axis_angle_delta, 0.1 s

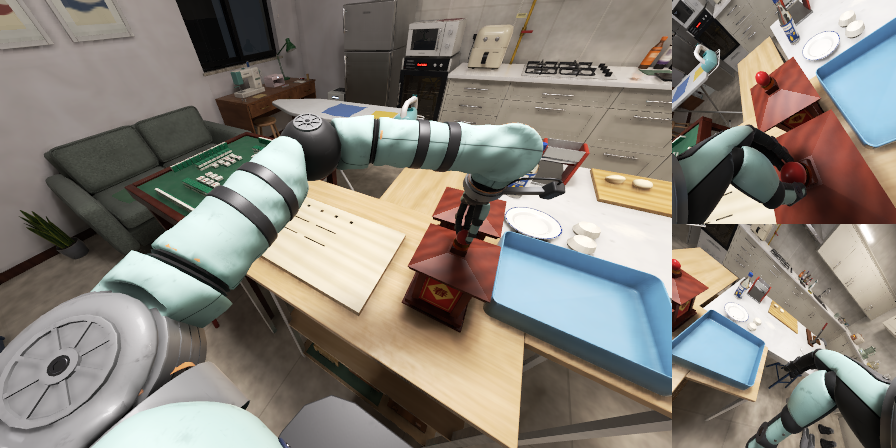R 379 -323 427, -1 0 -100, 92 -40 -1, 81, tips 13 -10 103, 18 89 104, 3 90 105. L 545 10 249, -33 -12 -93, -88 -32 35, 24, tips 13 -18 104, 18 -54 105, 3 -55 105. Base. Head 33 38. Camera 123 45 611, 59 43 -68, 54 -84 -6

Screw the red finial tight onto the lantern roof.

right position: 0.0 0.0 0.0
left position: 0.0 -0.2 0.0; rotation: 0.00 0.01 -1.00 28.0; gripper: 0.9; thumb: 0.1 -1.3 -0.3; index: -0.1 0.7 -0.2; middle: 0.0 0.3 -0.1
base: 0.0 0.0 0.0
head: -0.1 -0.1
